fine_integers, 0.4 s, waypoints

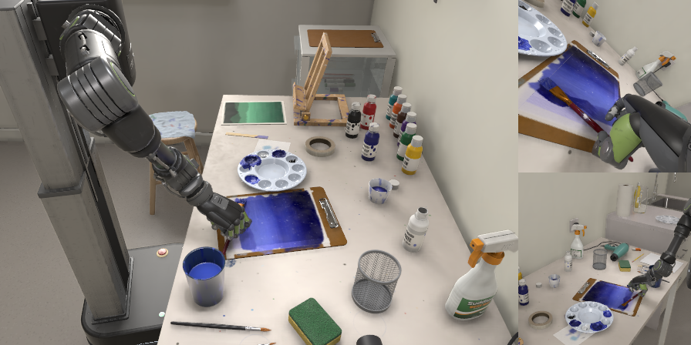R 316 -298 771, 0 0 -100, 93 -37 0, 14, tips 19 30 97, 20 71 97, 6 50 71, -12 47 64, -26 44 58. Camera 260 -998 1488, 14 78 -61, 98 -18 0
31571,-29815,77089,-25970,-17668,-6,1430,1859,2995,9691,2049,7070,9739,565,5018,7075,-1221,4660,6359,-2614,4380,5844

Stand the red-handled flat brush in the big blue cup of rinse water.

31443,-29982,75074,-25913,-17732,-2,1401,1846,2958,9657,2019,7027,9762,558,5021,7087,-1220,4670,6360,-2611,4380,5853
